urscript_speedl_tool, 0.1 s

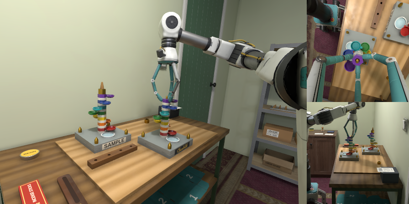R 61 101 635, 3 100 -5, -54 6 84, 29, tips 0 -22 199, 17 10 199, -17 10 199. Base. Camera 310, 1 18 98, 100 -7 0

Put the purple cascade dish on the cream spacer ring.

speedl(in_tool([0.002, -0.005, -0.040, 0.00, 0.00, 0.00]), a=5)
rq_move(210)
set_thumb([0.000, -0.010, 0.000])
set_index([0.000, 0.000, 0.000])
set_middle([0.000, 0.000, 0.000])
set_base([0.000, 0.000, 0.00])
